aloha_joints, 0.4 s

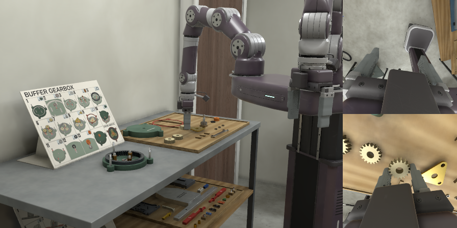R joints 77 50 22 103 0 6 -52, 140 -523 57, 0 0 -100, -41 -91 0, 47. L joints 39 -5 28 128 0 29 -39, 247 339 274, 0 0 -100, 0 -100 0, 94. Torso joints 863. Base. Camera 973 1089 483, -41 -89 -20, -91 42 1
[0.682, -0.089, 0.489, 2.237, -0.001, 0.505, -0.682, 1.00, 1.337, 0.869, 0.377, 1.800, -0.002, 0.098, -0.907, 0.50, 0.863, 0.000, 0.000, 0.000]

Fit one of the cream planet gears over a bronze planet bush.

[0.682, -0.088, 0.489, 2.236, -0.001, 0.505, -0.682, 1.00, 1.188, 0.838, 0.392, 1.846, -0.001, 0.070, -0.767, 0.39, 0.863, 0.000, 0.000, 0.000]
